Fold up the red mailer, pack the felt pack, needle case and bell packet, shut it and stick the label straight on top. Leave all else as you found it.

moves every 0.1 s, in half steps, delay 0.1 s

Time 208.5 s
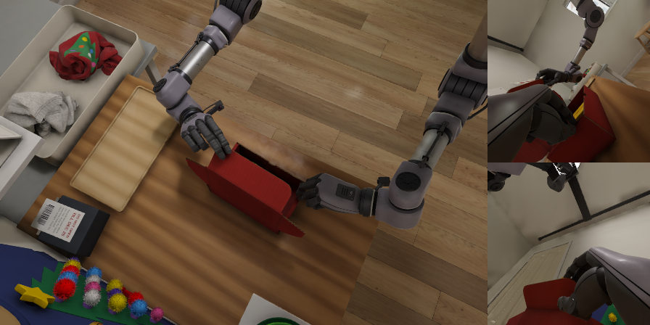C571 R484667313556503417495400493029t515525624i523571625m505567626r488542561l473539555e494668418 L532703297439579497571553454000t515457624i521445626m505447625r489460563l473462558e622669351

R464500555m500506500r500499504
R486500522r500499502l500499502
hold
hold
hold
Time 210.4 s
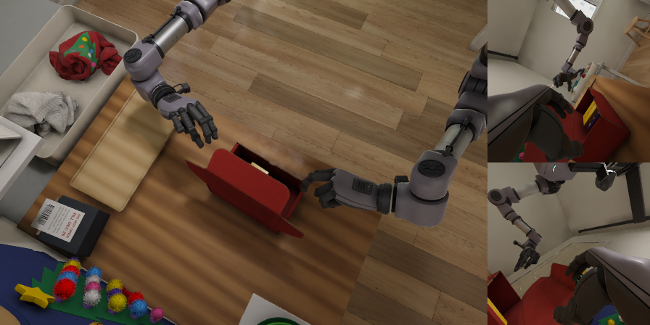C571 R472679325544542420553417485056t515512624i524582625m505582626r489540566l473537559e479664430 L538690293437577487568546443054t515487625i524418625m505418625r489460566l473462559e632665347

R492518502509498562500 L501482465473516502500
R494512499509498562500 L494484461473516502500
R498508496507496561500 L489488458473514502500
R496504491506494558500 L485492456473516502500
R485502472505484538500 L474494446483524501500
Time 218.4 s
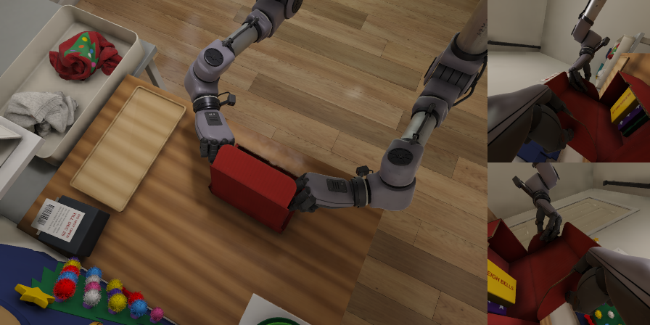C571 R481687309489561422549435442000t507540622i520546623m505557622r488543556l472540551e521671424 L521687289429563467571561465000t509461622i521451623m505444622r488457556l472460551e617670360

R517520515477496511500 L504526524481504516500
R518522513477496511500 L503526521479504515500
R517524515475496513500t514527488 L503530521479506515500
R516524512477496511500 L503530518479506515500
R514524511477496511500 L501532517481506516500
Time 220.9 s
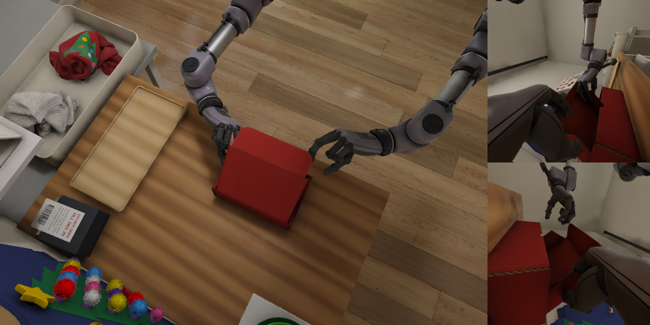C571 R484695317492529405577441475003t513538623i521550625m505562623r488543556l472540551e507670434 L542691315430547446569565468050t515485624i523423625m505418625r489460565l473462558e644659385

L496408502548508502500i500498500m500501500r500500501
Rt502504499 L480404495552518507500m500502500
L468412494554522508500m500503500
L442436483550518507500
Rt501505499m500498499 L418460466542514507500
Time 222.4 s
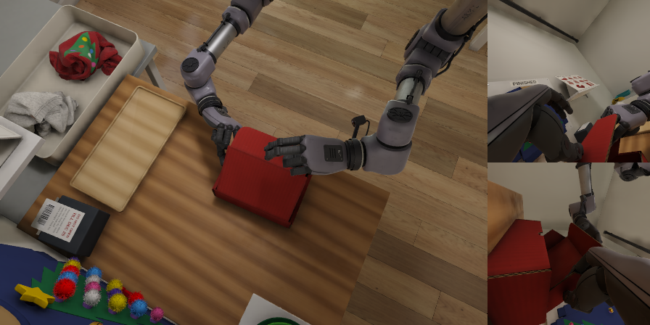C571 R484696317492529405577441475001t511539623i521549625m505561623r488543556l472540551e507670434 L515670311422562503562578509053t515487624i524420625m505420625r489460566l473462559e607670378

hold
B500498503
R500502500500502500500 B500496506
R499500502500504500500t501505499 B499493510
R502500501500506500500 B499490512
R502500501500506500500 B499488515
R501502503500506500500t503503499i500496499m500499500 B499486517
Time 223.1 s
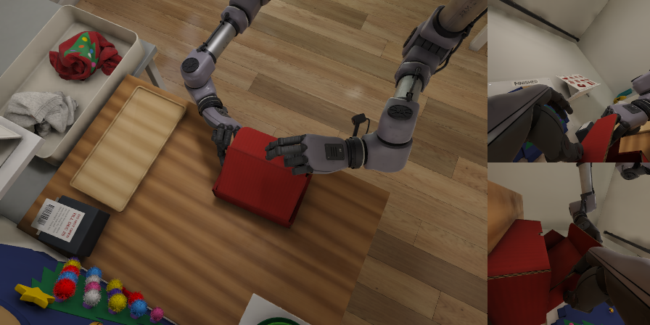C571 R484696317492529405577441475001t510539623i521549625m505561623r488543556l472540551e505670435 L515670311422562501562578510053t515487624i524420625m505420625r489460566l473462559e606670381

R501502503500508500500 B498485519
R501500503500508500500r500500501l500500501 B498485520
R501500503500508500500t502504499 B499484521
R501502503500508500500i500495498 B499485520
R501502503500508500500 B499485519
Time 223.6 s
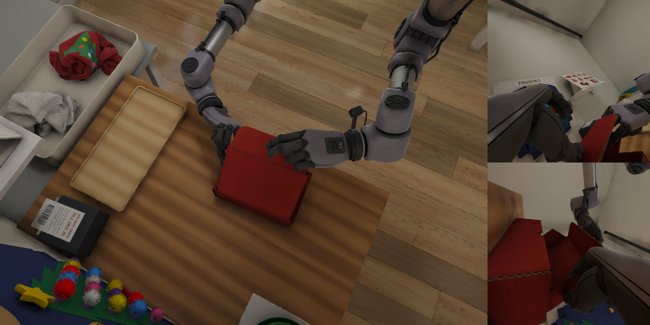C571 R484696317492530405577441475002t510539623i521549625m505561624r488543556l472540552e500670438 L516670313422562496561578515052t515487624i524420625m505420625r489460566l473462559e602670388

R501502503500506500500l500500499 B499486517
R502500501500506500500t501505499i500494498m500498499r500500499 B499487516
R501500503 L500500500 B499490514
R501500503500504500500 B499492511
Ri500495498m500499500 B499494507
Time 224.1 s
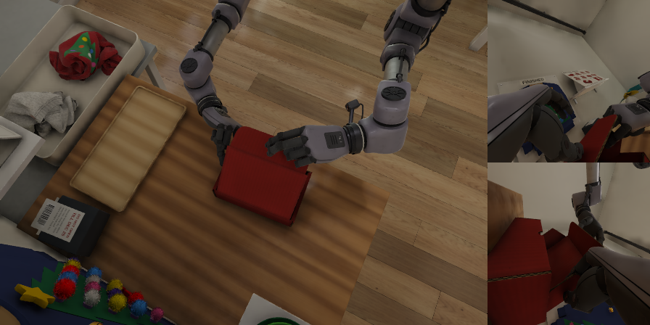C571 R484696317492530405577441475001t510539623i521549625m505561624r488543556l472540551e495670440 L516670314422562491560578518052t515487624i524420625m505420625r489460566l473462559e597670395

Ri500494498m500498500
hold
Rt503503500i500496499m500499500
Rt503503499r500500501l500500501
hold
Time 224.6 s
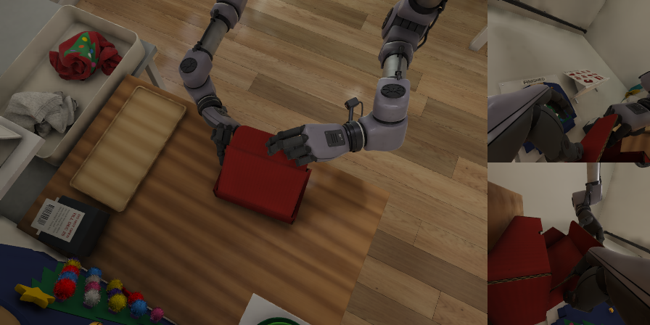C571 R484696317492530405577441475001t509539623i521549625m505561624r488543555l472540551e494670441 L516670314422562490560578519052t515487624i524420625m505420625r489460566l473462559e596670396

Rt502505498i500495498m500499499
Rt501506498i500494498m500498499
Rl500500499
Rr500501500
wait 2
R500500500500500500500t501503499i500497499m500499499
R500498500t501500500i500501500m500501500r500499500
Rt500499500
Rm500501500
Rt500499500i500502501m500501500
Rt500499500m500502500
Rt500495500i501508501m500505500r500500501l500500501
Rt503490501i501514499m500510501r500499504l500499504
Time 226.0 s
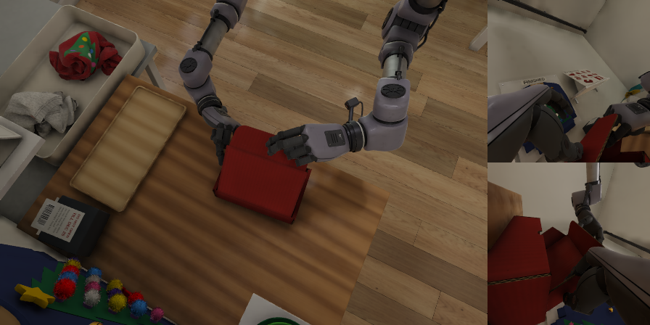C571 R484695317492529405577441476005t509536623i521550626m505563624r488542555l472540551e494670441 L516670314422562490560578519052t515487624i524420625m505420625r489460566l473462559e596670396

Rt504489501i502521498m500511501r500498509l501497505
Rt505493501i502517499r500499510l501498506
Ri501509500m500503501
Rt502499500m500499501r500500507l500500503 Lt501501501
Rr500501507l500500502
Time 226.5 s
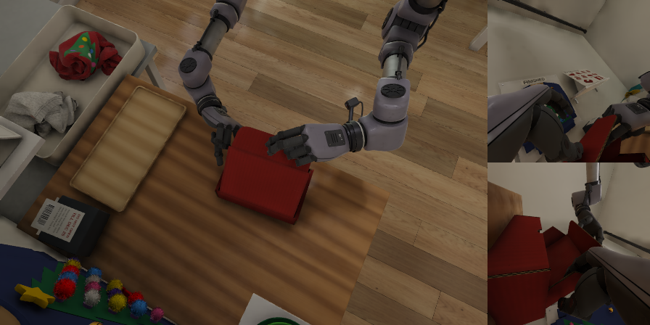C571 R484695317493529405577441476032t514525624i523570625m505574625r489540565l473538558e494670441 L516670314422562490560578519052t515486624i524420625m505420625r489460566l473462559e596670396

Ri500499500m500497500
R504500509m500497500r500501503
R510502525m500497500r500501502 Lt500502500
R516504546r500500499
R519504561r500499496
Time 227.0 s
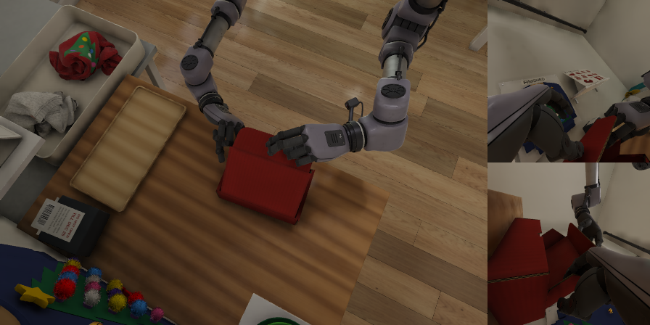C571 R485695320493529405577441476030t515525624i522569625m505570626r489541572l473538559e495670443 L516670314422562490560578519051t516486625i524420625m505420625r489460566l473462559e596670396

R513502567r500499495
R499498563 Lt499502499
R471492555514498497500r500500498 Lt499503499
R440484543537498490500
R431480513551490487500
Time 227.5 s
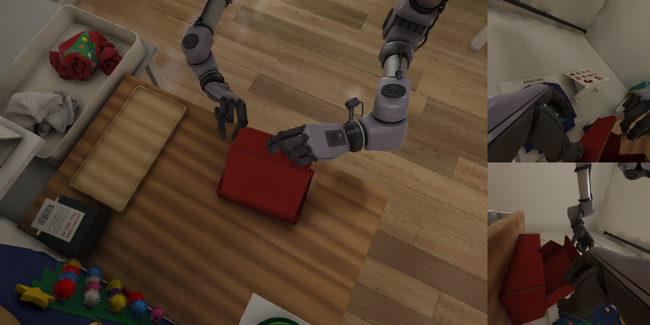C571 R484695336494536407576441472029t515525624i522569625m505570626r489540566l473538559e492665458 L516670314422562490560578519052t515486624i524420625m505420625r489460566l473462559e596670396

R444484470554480489500
R454490427555474492500
R450494398556470493500
R447496387555472494500
R450498387553476498500
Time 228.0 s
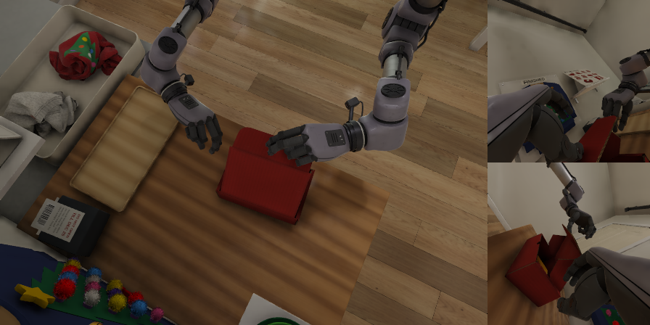C571 R470694324516575436578451462029t515525624i522569625m505570626r489540566l473538559e477668441 L516670315422562490560578519052t515487624i524420625m505420625r489460566l473462559e596670396

R473508384547482501500 Lt499502501
R499522377540490504500
R530536387535492505500 Lt499501501
R558548414530492505500
R579550445523490500500
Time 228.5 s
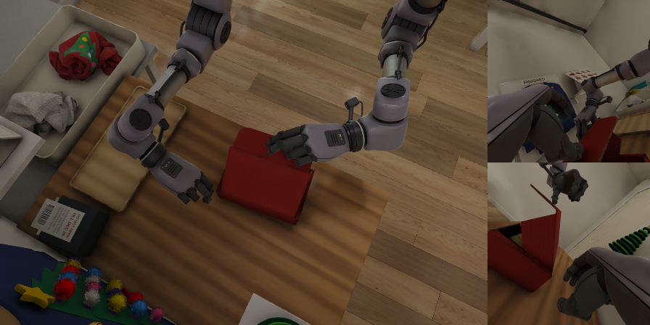C571 R468700296522593471583466456029t515525624i522569625m505570626r489540566l473538559e475660390 L516670314423562490560578519053t515487625i524420625m505420625r489460566l473462559e596670396

R594546462516490493500
R603532467511490490500 Lt500502500
R610516471507492488500
R586504478505494489500 Lt501502499
R547500489
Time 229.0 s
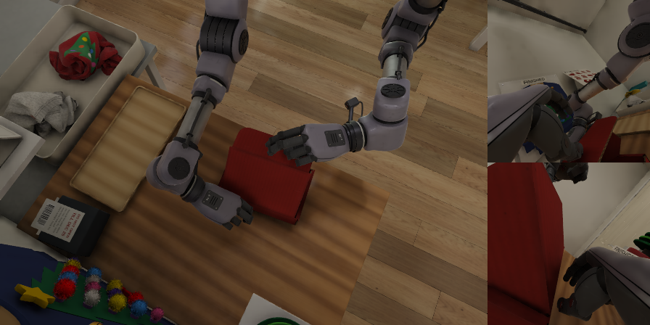C571 R494708286531594484585465460029t515525624i522569625m505570626r489540566l473538559e485650372 L516670314422562490560578519052t514486625i524420625m505420625r489460566l473462559e596670396

R508500498
hold
hold
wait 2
R498500499
Lt501501501
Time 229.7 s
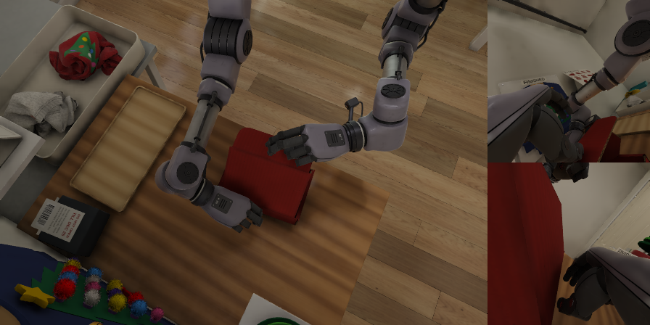C571 R497708286533593485584464460029t515525624i522569625m505570626r489540566l473538559e487649371 L516670314422562490560578519053t515487624i524420625m505420625r489460566l473462559e596670396

R498498499
hold
Lt500501500
L501502503
R508502505502496497500 L512504515
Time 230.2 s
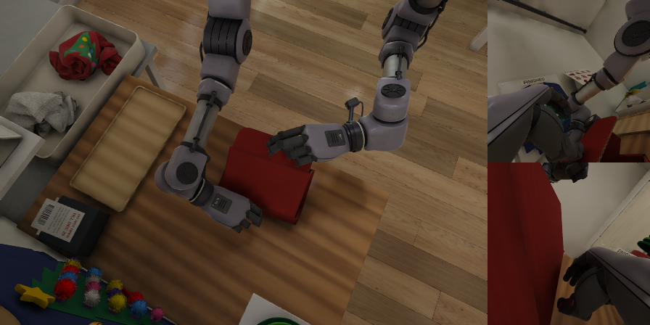C571 R497708285533593485584464460029t515525624i522569625m505570626r489540566l473538559e487649370 L516670314422562490560578519052t515487625i524420625m505420625r489460566l473462559e596670396

R520502510504492493500 L522510525500498500500
R527500514505490492500 L518518521
R525500513507492493500 L505524508
R514500508505494496500 L498530496
L497532493t499503500
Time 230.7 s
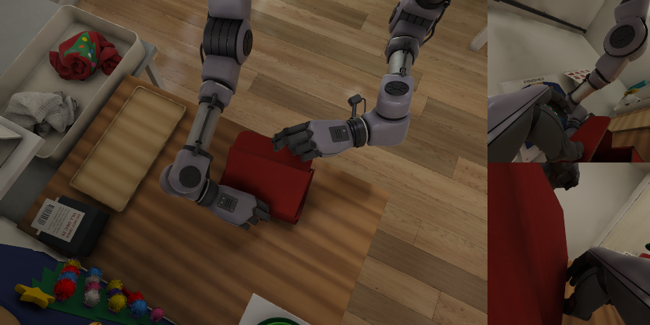C571 R502708288539592491585461464029t515525624i522568625m505570626r489540566l473538559e487648369 L519674318423562489560578520052t516486624i524420625m505420625r489460566l473462559e600669400

L498534492
L496534491
L496532488
Ri500502500 L496532488t498504500
L496530491t497504500
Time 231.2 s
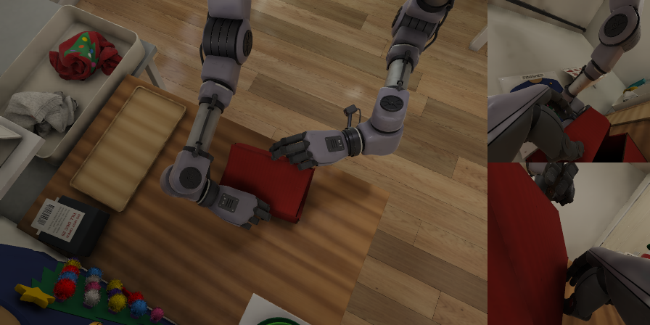C571 R502708288539592491585461464029t515525624i522568625m505570626r489540566l473538559e487647369 L518682316423562490560578520051t517486624i524420625m505420625r489460566l473462559e602669397

L497528493
L499524497
L500526500t497502500
Ri500503501 L499526502
Ri500504501 L498526503t498500500
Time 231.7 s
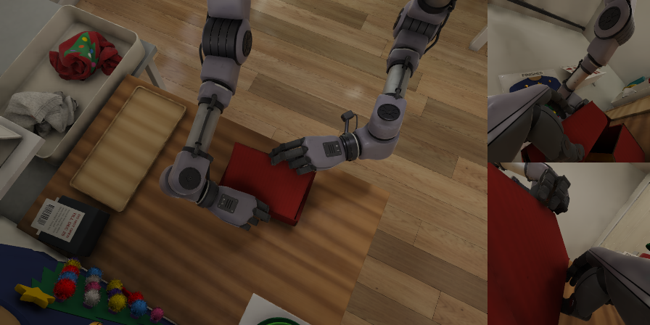C571 R502708288539592491585461464028t515525624i522567625m505570626r489540566l473538559e487647368 L518687315423563488560577520055t515489624i524420625m505420625r489459563l473462559e603669396

L498526503t498499500
Ri501506501 L496526502
L497528501t499497500r500500505
Ri501507501 L496526500
Ri501507501 L496518500t499495500r500501506
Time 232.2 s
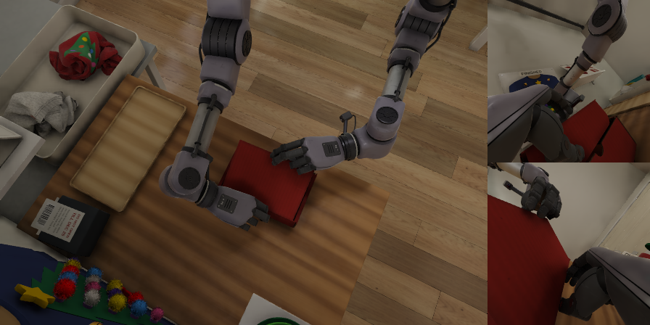C571 R502708288539592491585461464029t515525624i522568625m505570626r489540566l473538559e487647368 L519693317423563488560577520056t514490624i524420625m505420625r489459565l473462559e604669398

Ri500505501 Lr500501504
Lt499495500
L497500498r500501502
Ri500502500 Lt499495500
R499498502i500501500 L500500500
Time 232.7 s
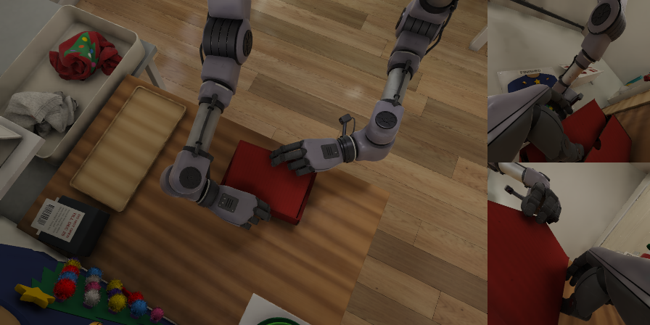C571 R502708288539592491585461464030t515525624i523571626m505570626r489540566l473538559e487647369 L519695317423563489560577520054t515488625i524420625m505420625r489460569l473462559e604669396

L503500502500502500500t500495499r500501500
Ri500501500 L509498501507506488500t500495499
Ri500499500 L514498497516510477500t499495499r500501499
L518498494521512470500r500501498
L518500494522512469500t498497500r500501498
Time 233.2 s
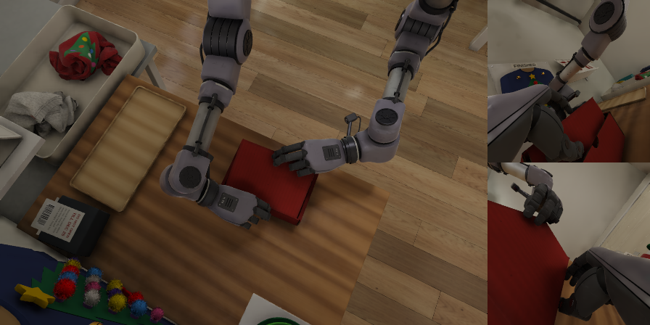C571 R502708288539592491585461464031t515525624i523572626m505570626r489540566l473538559e487647369 L521695317430571498569569522051t516485624i524420625m505420625r489461570l473462559e604669395

Ri500498499 L514500500524508473500r500501497
L510504504525502475500t498499500r500499497
R499500502 L506508509526500476500t500502500i500504500
Ri500499500 L505514510527500475500t501503500m500503500
L504516509519498481500t501503500i500504500m500503500r500499500
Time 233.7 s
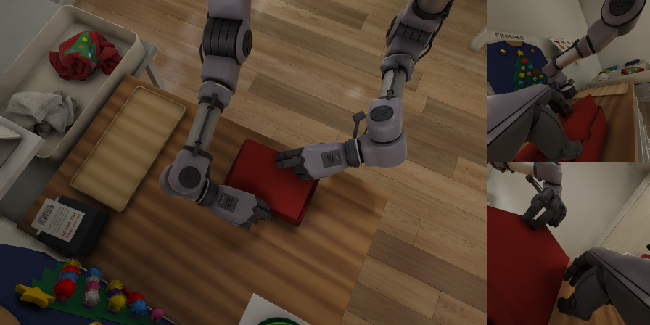C571 R502708289539592491585461464030t515525624i522569625m505570626r489540566l473538559e487647369 L525696318448584518584545531051t514484624i524419625m505417625r489461566l473462559e598670391

L504520509512496489500i500501500m500504500
L504524509510496492500i500499500
L503526507507496493500m500505500
L502526504503496495500
L502526504502498497500
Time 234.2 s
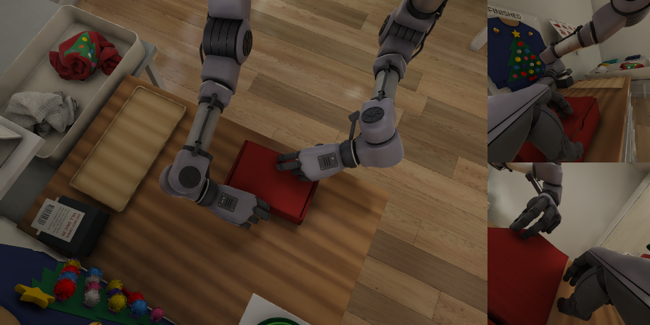C571 R502708288539592491585461464029t515525624i522569625m505570626r489540566l473538559e487647369 L526701320456586525586533538052t515486624i524420625m505419626r489460566l473462559e593670391

L502522504m500504499
L502516501
L502512501
hold
L502510501m500504501
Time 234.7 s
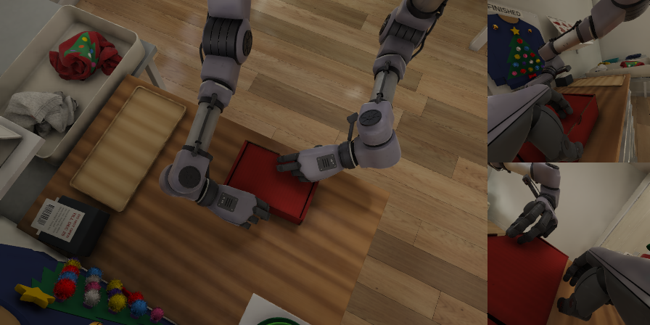C571 R502708289539592491585461464029t515525624i522569625m505570626r489540566l473538559e487647369 L526704321456586525586534538052t515486624i524420625m505419624r489460566l473462559e594670392

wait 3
Lm500504501
R502500501 Lm500504502
hold
Lm500504502
hold
hold
R486474496t500499500i500501500 L514492516
R471448494 L526472526
R459442498 L533456523
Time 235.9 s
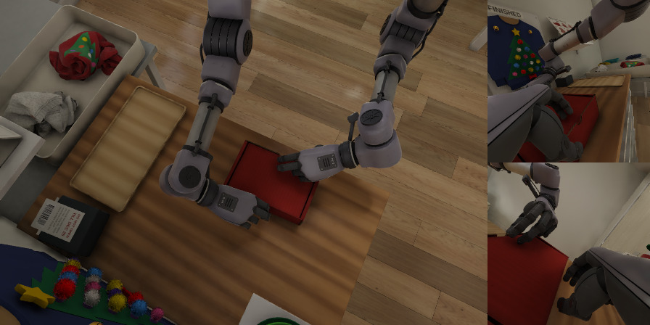C571 R501707288539592491585461464029t515525624i522569625m505570626r489540566l473538559e487648369 L527703321456586524586533538051t515486624i524420625m505420626r489460566l473462559e595670393

R456454506499502497500 L535452508499500502500m500498499
R453466515493508493500 L542452493489506514500m500497499
R448478527484512488500 L548456480479510527500m500497499
R442486537482516484500 L559458469473512533500
R435488540480516483500 L566460458472512534500
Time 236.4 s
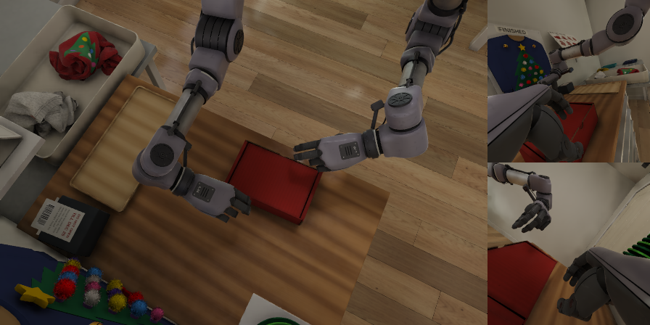C571 R489695291542590485581456463031t515524624i523570625m505570626r489540566l473538559e482652376 L537692322450584520584543532051t515486624i524420625m505420625r489460566l473462559e614668392

R427490546479516485500 L571462443472512534500
R420490554479516485500 L573466432474510534500
R414492559480516483500 L549478451485504521500
R406494564480518483500 L518490478494500510500
R396498577479518485500
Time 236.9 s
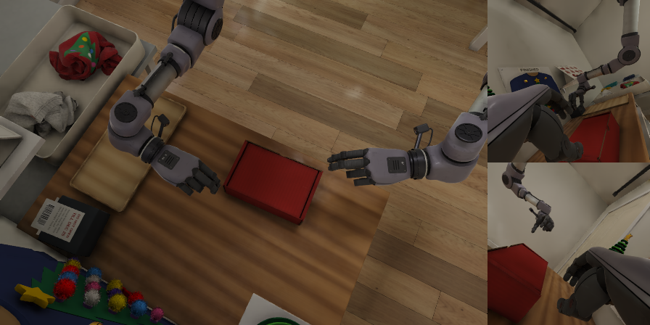C571 R471691302549579463569439462031t515524624i523570625m505570626r489540566l473538559e467660397 L552682308430571509572568513051t515486624i524420625m505420625r489460566l473462559e649652370

R393500582479518485500
R390502587480516483500
R394502587482516484500
R428502559487510490500
hold
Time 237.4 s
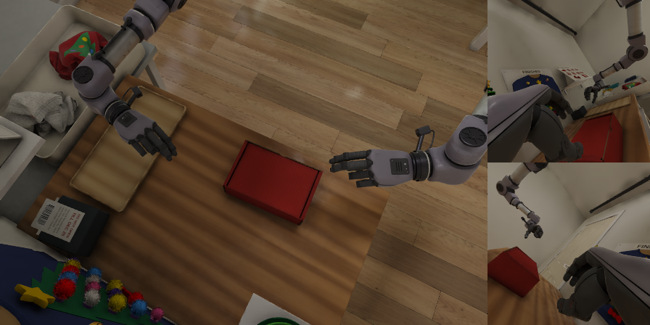C571 R445690323552564443554424465031t515524624i523570625m505570626r489540566l473538559e447656421 L552682308429570508571570513051t515486624i524420625m505420625r489460566l473462559e649652369

R498500499498502499500
hold
hold
hold
hold
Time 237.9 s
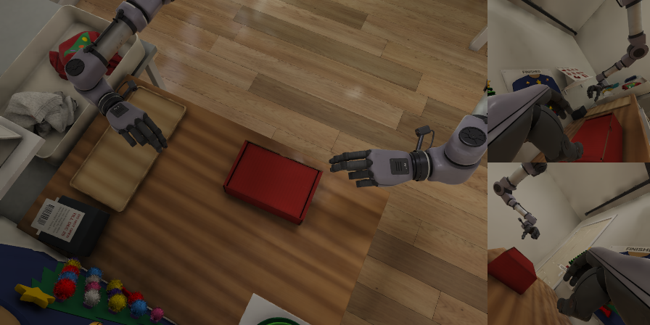C571 R441690326551561440552422465031t515524624i523570625m505569626r489540566l473538559e445655423 L552682308429570508571570513051t515486624i524420625m505420625r489460566l473462559e649652370

R501502498
hold
hold
hold
L498500499
B502495501
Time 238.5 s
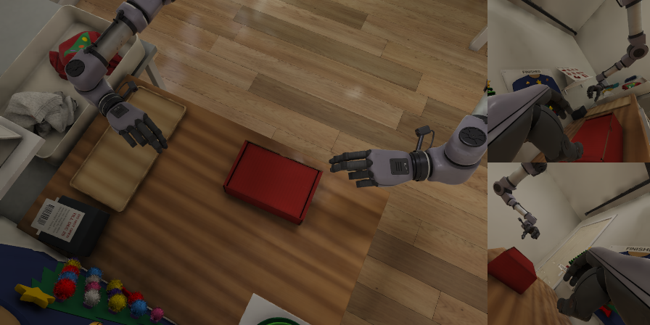C571 R441691326551561440552422465031t515524624i523570625m505569626r489540566l473538559e446655423 L552682308429570508571570513051t515486624i524420625m505420625r489460566l473462559e649652370

B506488504
L497500501 B510478507
B514469510
B519460512
B522453514
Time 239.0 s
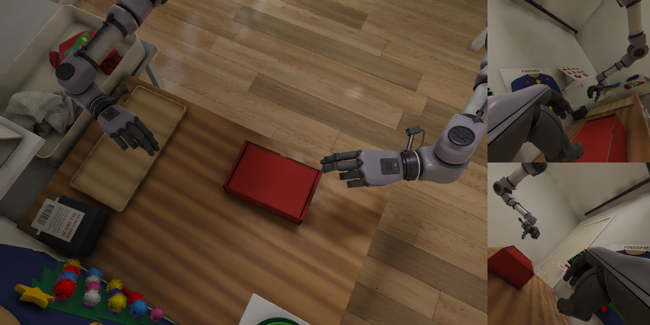C571 R435691324552561441553422466031t515524624i523570625m505569626r489540566l473538559e437655421 L546682308429570507570570514051t515486624i524420625m505420625r489460566l473462559e641652371

B525447516
B527442518
B529439519
B531435520
B532434521
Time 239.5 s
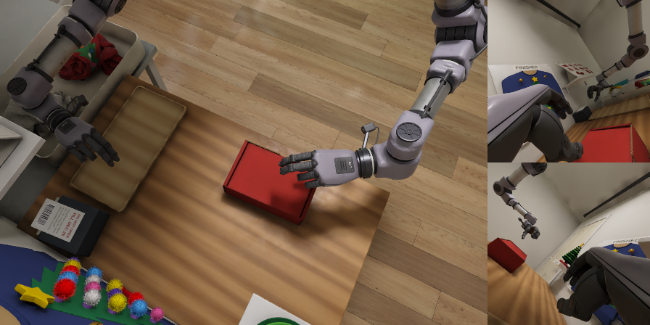C571 R409691317556561444555422469031t515524624i523570625m505569626r489540566l473538559e406655413 L521682307429570503569570518051t515486624i524420625m505420625r489460566l473462559e613652376

B531436520
B530438520
B528441519
B527444518
B524449515
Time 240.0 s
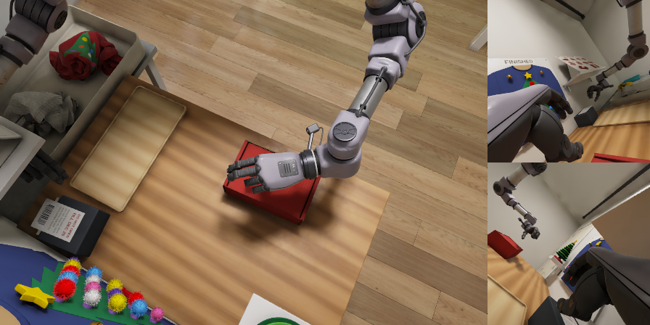C571 R380691305560561448557422474031t515524624i523570625m505569626r489540566l473538559e370655402 L492682304429570498568570523051t515486624i524420625m505420625r489460566l473462559e579652379

B520457513
B517464511
B513473509
B508482506
B504491503
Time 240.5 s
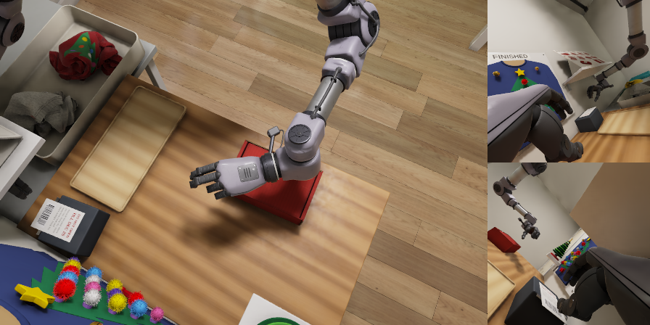C571 R361691297562561451558422476031t515524624i523570625m505569626r489540566l473538559e347655393 L473682301429570494567570526051t515486624i524420625m505420625r489460566l473462559e557652380

hold
hold
hold
hold
hold
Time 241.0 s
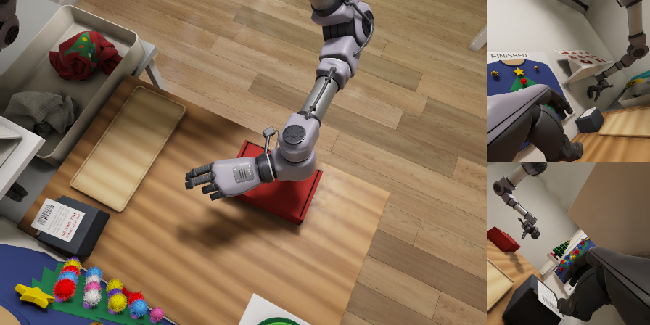C571 R359691296562561451558422476031t515524624i523570625m505569626r489540566l473538559e344655392 L472682301429570494567570527051t515486624i524420625m505420625r489460566l473462559e554652380

hold
R516532482
R532562463499498502500
R540560461
R530536474
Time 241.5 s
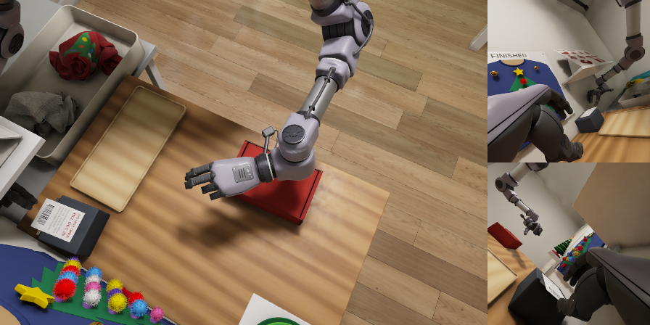C571 R364698291563561451558422478031t515524624i523570625m505569626r489540566l473538559e348656385 L471682301429570494567570527051t515486624i524420625m505420625r489460566l473462559e554652380

R517522487
R512512491
R506506494
R502502497
hold
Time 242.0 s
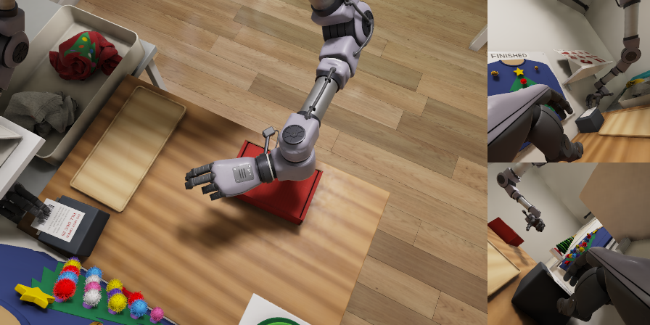C571 R367703288562561452559422477031t515524624i523570625m505569626r489540566l473538559e353656378 L471682301429570494567570527051t515486624i524420625m505420625r489460566l473462559e554652380

hold
Rt500501500i500499500m500498500
Rt500505500i500496500m500494500
hold
Rt500504500i500496500m500494500
Rt500504500i500496500m500494499
